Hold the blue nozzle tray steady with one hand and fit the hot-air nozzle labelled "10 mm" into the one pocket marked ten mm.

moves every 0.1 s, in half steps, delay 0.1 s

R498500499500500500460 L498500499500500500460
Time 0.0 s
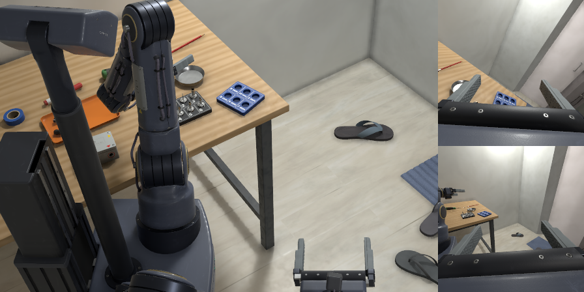C545 R532739420514507599598487487110e461689360 L448754590563512577575464444110e445680523

R496502507500500500460 L497500501500502500460
R493504519500500500460 L498502503501502503460
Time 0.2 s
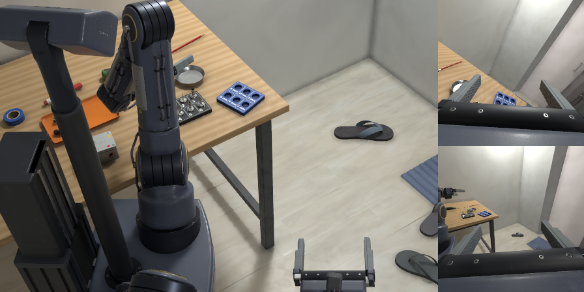C545 R532739420514507599598487487110e461689360 L448754590563512577575464444108e445680523

R489508542497498501460 L499506506499506506460
R484516563495496501460 L499508506498508508460
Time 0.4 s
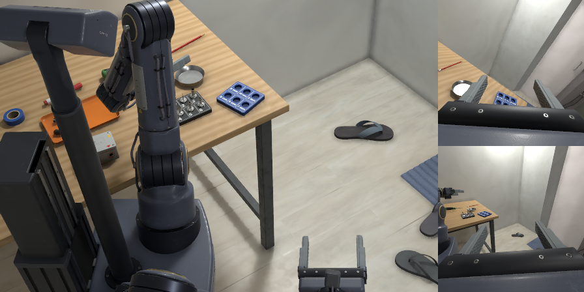C545 R531739423514507599598487487082e461689360 L448754590564512576575465443079e445680523

R480522583495496501460 L497512510498512511460
R474526596495496501460 L496514511499514513468
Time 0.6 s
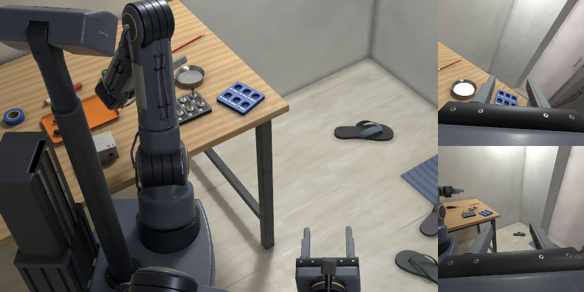C545 R530741430512510599599487489060e462688361 L448755591566515574573467441050e445680524

R472528604494496503460 L495518516499516518500
R472528608492494502461 L495518516498518520500
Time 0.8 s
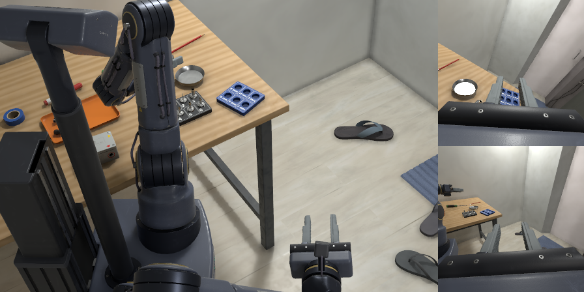C545 R527744441510511599599488491032e463688363 L448757592569519570572470437025e444681526

R473528607492494502500 L495520516498520520500
R473528607492496502500 L494520515498520520500
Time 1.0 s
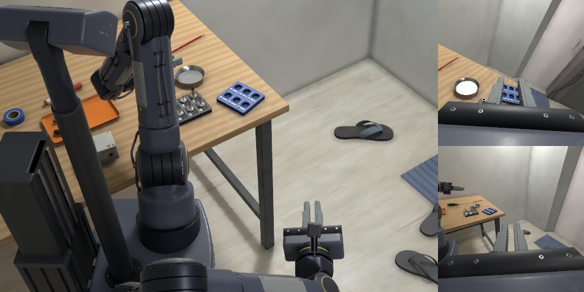C545 R524747452508514599599488494003e466688365 L447759594572525565569475432025e444682528

R474528605494496503500 L493520517498520520500
R474528605494496503500 L493520517498518520500
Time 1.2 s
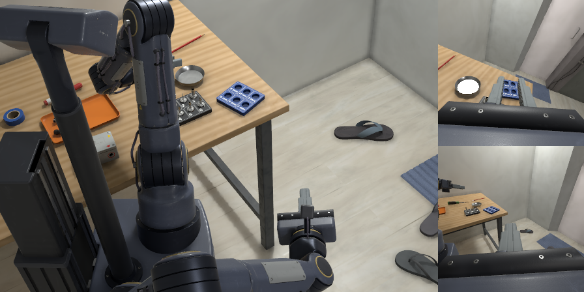C545 R522750463506517598599489495000e470689368 L447761596575530559566479428025e444683531

R475530608494496503500 L495520516498520520500
R473528607492496502500 L496518514498520520500
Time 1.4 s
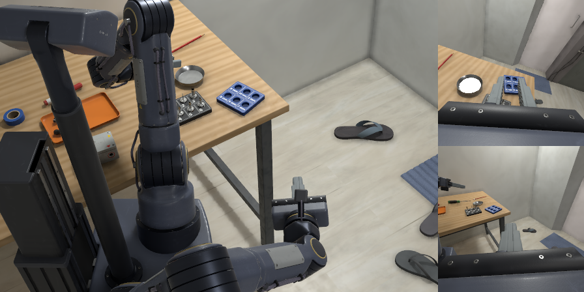C545 R519753474504519598599490497000e476690371 L446763597576536554562483424025e444684534

R473528607493494500500 L494518515498520520500
R473528607495494501500 L491520516498518520500
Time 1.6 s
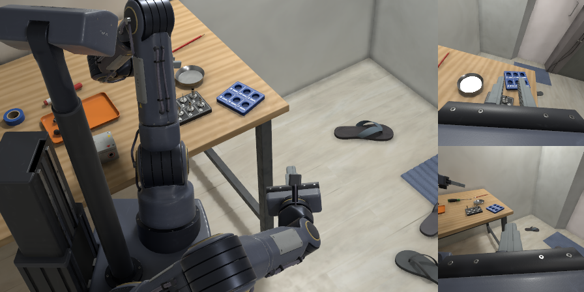C545 R516756485502522597600491500000e481692376 L446765599577542548557487419025e443685536

R476528606494496503500 L491520516498518520500
R477526604494496503500 L492520514498518520500
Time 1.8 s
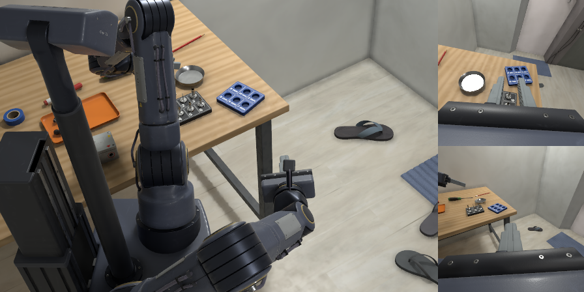C545 R514760496500524597600492502000e487695383 L445767601577548542553490416025e443686538

R474526605495496501500 L493518512498520520500
R474528605495496501500 L493520512498520520500
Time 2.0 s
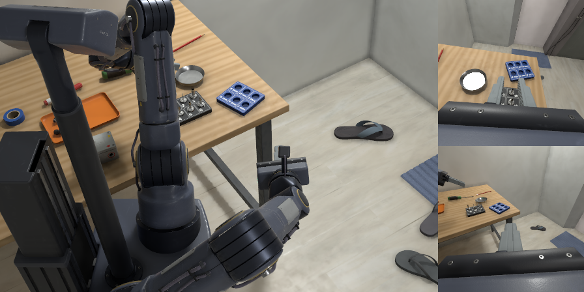C545 R511762507498527596600493504000e492697391 L444770603576553537548492412025e443688540

R476528606492496502500 L493520512498520520500
R476526606494496503500 L493520512498520520500
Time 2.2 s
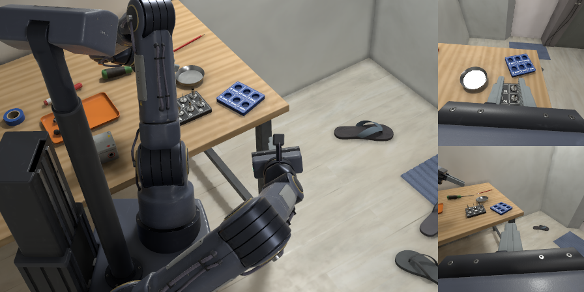C545 R508766518496529596600494506000e496700399 L444772604575559531541495409025e443689542

R476526606495496501500 L494518510498520520500
R476528606495496501500 L496518511499518518500
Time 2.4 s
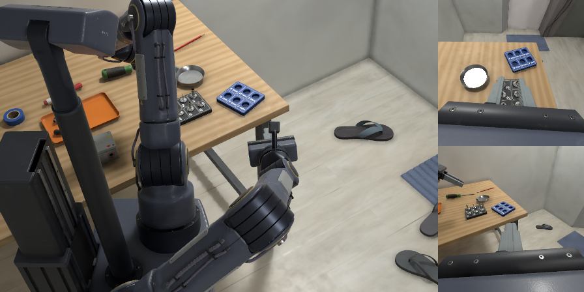C545 R506769529494531595600495508000e498704409 L443774605572564525535497406025e444690544

R475526608495496501500 L496520511498518520500
R476526606495496501500 L495520509498520520500
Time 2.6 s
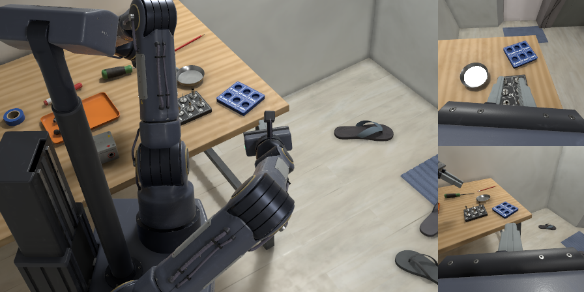C545 R503772540492534594599496510000e499708418 L443776607569569520529498404025e444691545

R477526604495496501500 L496520507498520520500
R476526606494496503500 L496520507498520520500
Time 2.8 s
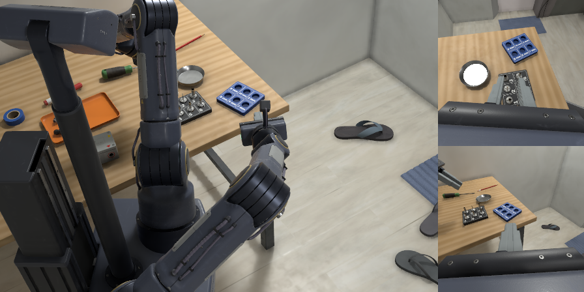C545 R500775551490536593599497512000e498712428 L443778608565574514522499402025e444692547

R477528604494496503500 L497522510499518518500
R477530604495496501500 L499528513500516516500
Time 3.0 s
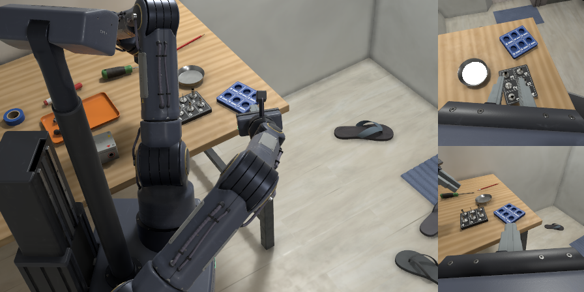C545 R498778562488538592599498514000e493715439 L442781609561579509515500401025e445693548

R479540601495496501500 L505540515498510511500
R479552596495496501500 L513552517500504504500
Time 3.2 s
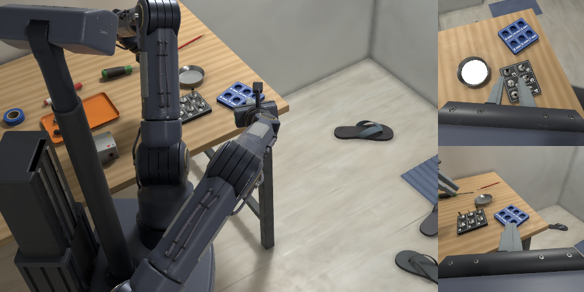C545 R495781573486540591599499515000e487719450 L442784611557582506510500400025e446695550

R482562582 L517554514
R486564564 L518546508
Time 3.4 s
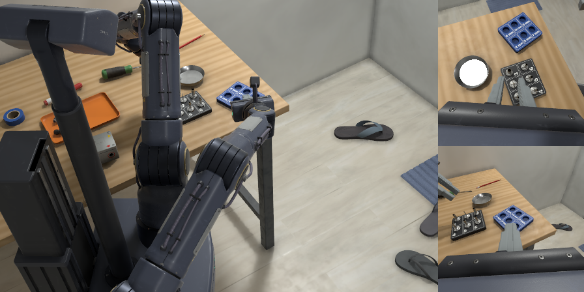C545 R493787583484542590599500517000e480727461 L444790612556583505509500400025e446697553

R492554542500500500500 L515534502
R497540526 L512522500
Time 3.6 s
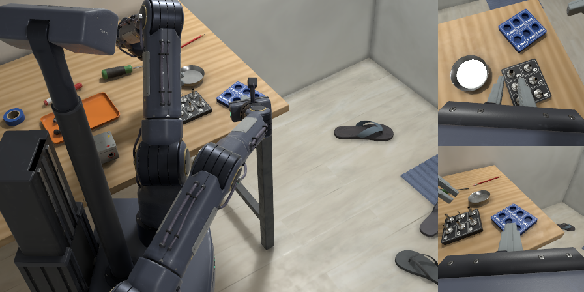C545 R492794589484542589599500517000e477737467 L446795613556582505509500400025e447700556

R499520513 L505512499
R498508503
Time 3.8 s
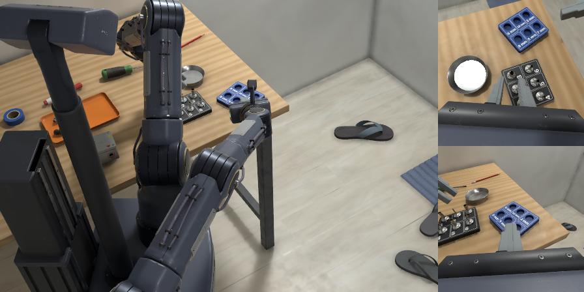C545 R492798591484542589599501517000e475743470 L447797613556582505509500400025e447701557

hold
hold
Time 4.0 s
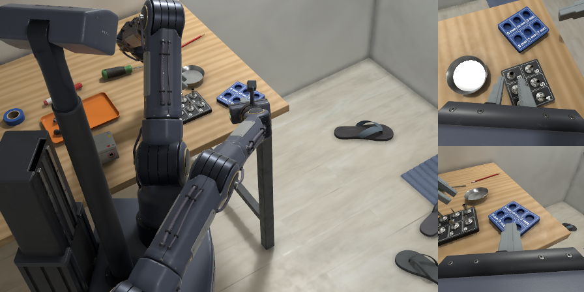C545 R491798592484542589599500517000e475745471 L447797613556582505509500400025e447701557

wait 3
R499498495 L499496497
hold
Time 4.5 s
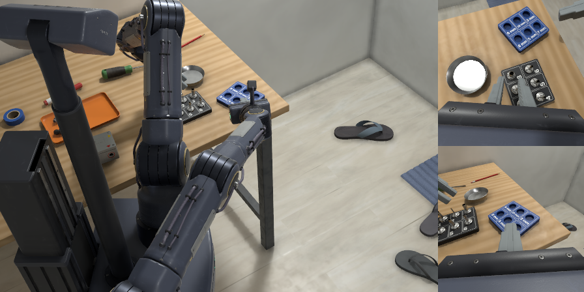C545 R491798592484542589599500517000e475745471 L447797613556582505509500400025e447701557

hold
hold
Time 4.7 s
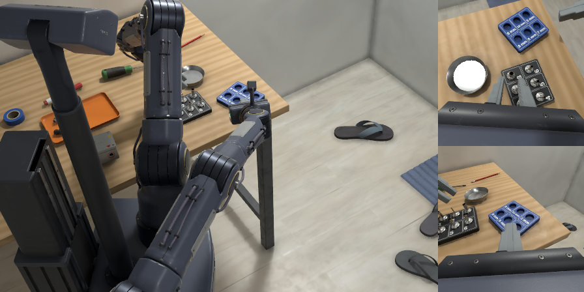C545 R491798591484542589599500517000e475745470 L447797613556582505509500400025e447701557

R498504503 L503504499
R497516510 L508512498
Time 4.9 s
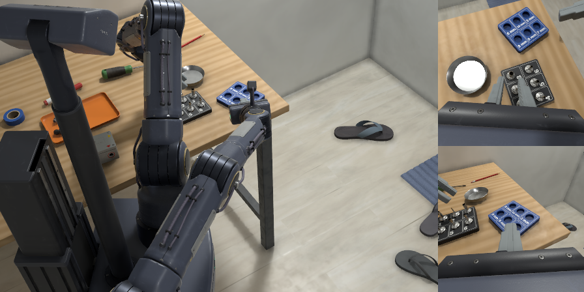C545 R491798591484542589599500517000e475745470 L447797613556582505509500400025e447701557

R494530518 L514522499
R495534520 L519528499
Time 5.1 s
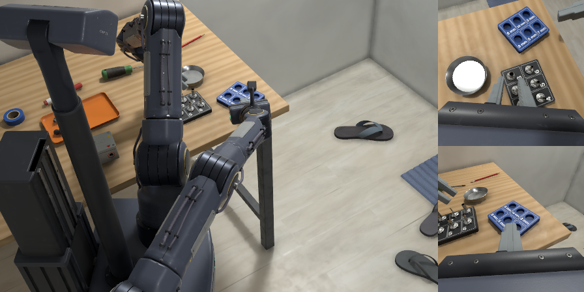C545 R491800592484542589599500517000e474747471 L448798613556582505509500400025e448701557

R495532516 L519530499
R496524507 L515526497
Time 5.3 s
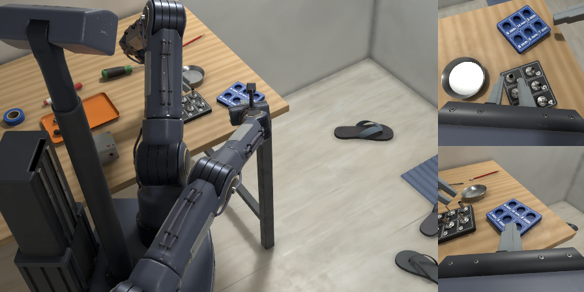C545 R491804595484542589599500517000e472754473 L450801613556582505509500400025e448702558

R497518501 L511520497
R499514497501502498500 L507514500
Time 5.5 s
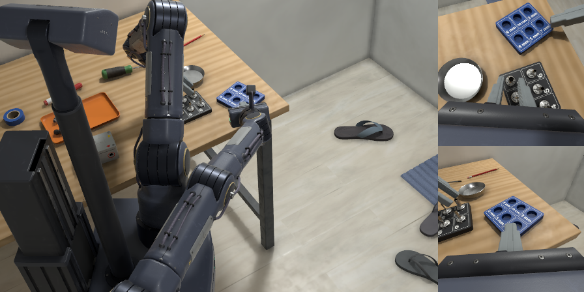C545 R491806596484542589599500517000e471759474 L452804613556582505509500400025e449704560

L504508500
hold
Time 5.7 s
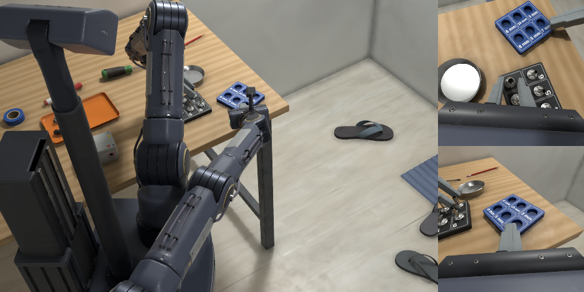C545 R491808596485542590599500517000e471761474 L453806613556582505509500400025e449704560

hold
L499498497500500500475
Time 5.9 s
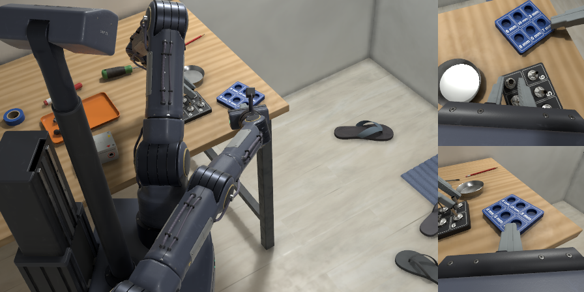C545 R491808596485542590599500516000e471760474 L453806614556582505509500400025e449705561

hold
hold
hold
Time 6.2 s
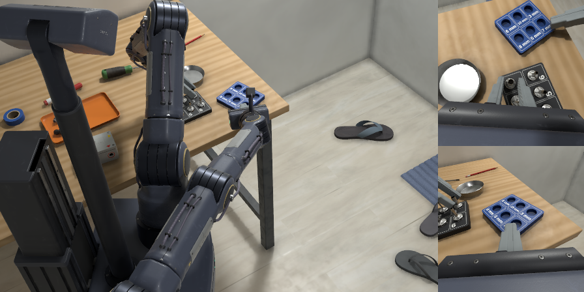C545 R491808596485542590599500516000e471760474 L453806613556582505509500400019e449705560

hold
hold
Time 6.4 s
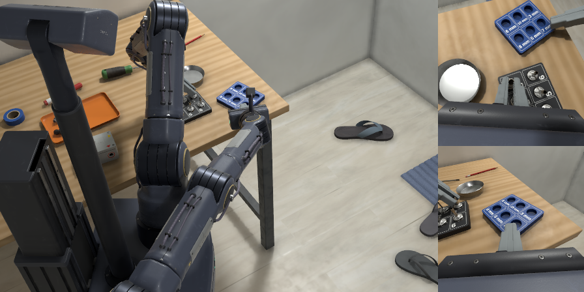C545 R491808596485542590599500516000e471760474 L453806613556582505509500400009e449705560

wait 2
R496504495 L498486499
L500474500
R498506496 L507456500
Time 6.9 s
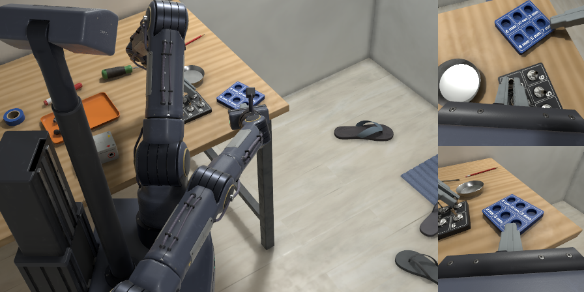C545 R491808596485541590599500516000e471760474 L453806613556582505509500400009e449704560

R499508495 L519450499
L548462500
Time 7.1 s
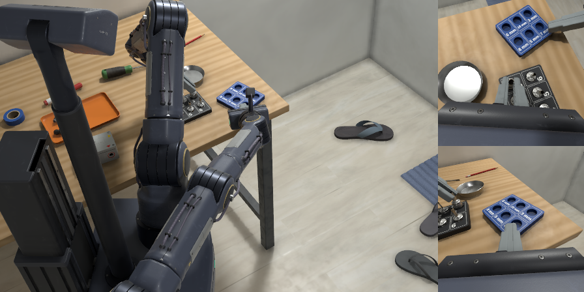C545 R491808596486541590599500516000e471761474 L453802614556582505509500400009e449702558

L581482503
R498510496 L604494505500498500500
